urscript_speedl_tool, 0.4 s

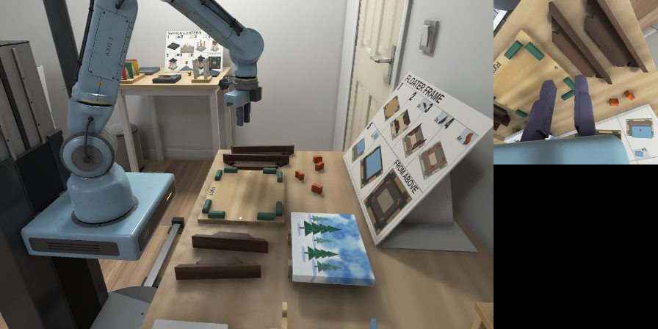R -11 304 915, -3 100 1, 53 1 85, 23. Camera 1249, -1 44 90, 100 3 0

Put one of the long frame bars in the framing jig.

speedl(in_tool([-0.045, 0.050, 0.177, 0.01, -0.06, -1.00]), a=5)
rq_move(172)
